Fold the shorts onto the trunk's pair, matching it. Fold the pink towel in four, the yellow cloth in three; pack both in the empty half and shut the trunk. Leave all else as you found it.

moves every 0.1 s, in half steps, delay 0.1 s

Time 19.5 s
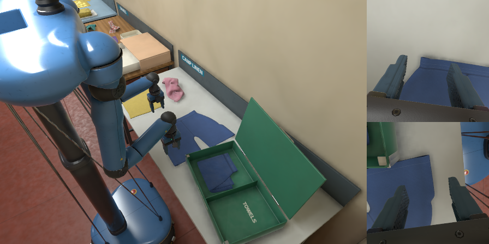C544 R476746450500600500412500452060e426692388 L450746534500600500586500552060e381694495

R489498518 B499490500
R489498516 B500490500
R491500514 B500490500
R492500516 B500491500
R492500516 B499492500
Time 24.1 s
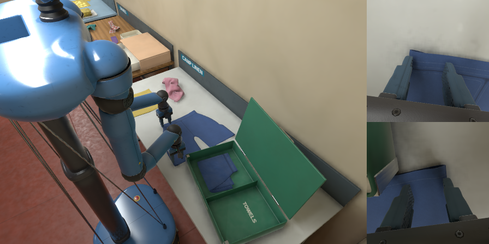C544 R481771454500600500412500452045e443694385 L461771526500600500585500552045e395693485

L500502500
R500502500 L500504500
L500504500
R500502500 L500504500
L500504500
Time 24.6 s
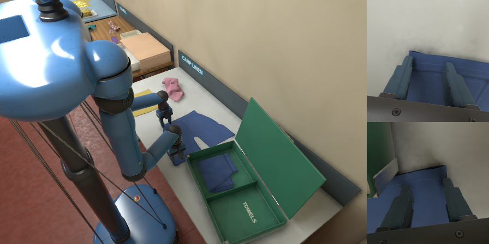C544 R481772454500600500412500452045e443694386 L461772526500600500585500552045e395693485

R500502500 L499506498
R500502500
R500502500 L500504500
R500502500 L500504500
R500502500 L500504500
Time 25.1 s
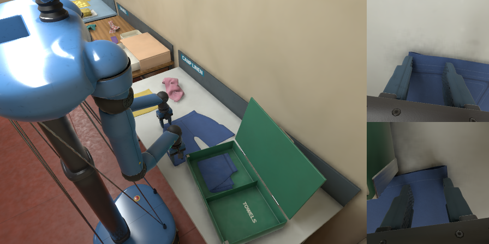C544 R481773454500600500412500452045e443694386 L461774526500600500585500552045e395693485

R500502500 L500504500
L500504500
hold
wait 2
R499500498 L500500500
R499502498 L500502500
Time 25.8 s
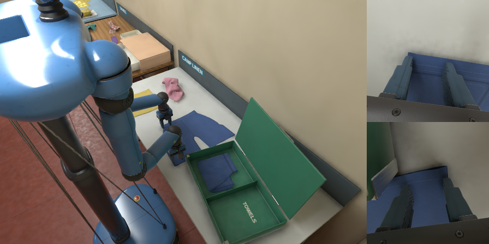C544 R481773454500600500412500452045e443694386 L461775526500600500585500552045e396693486

R500504500 L500504500
hold
R500502500 L500502500
R500502500 L500502500
R500504500 L500502500
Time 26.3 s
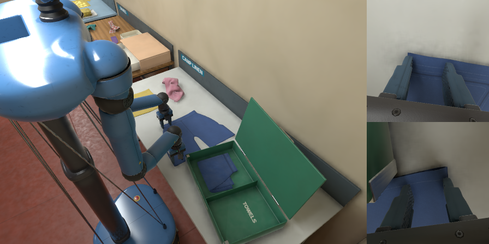C544 R481774454500600500412500452045e444694386 L461775526500600500585500552045e396693486

R500504500 L500502500
R500504500 L500504500
R500504500
hold
L500504500
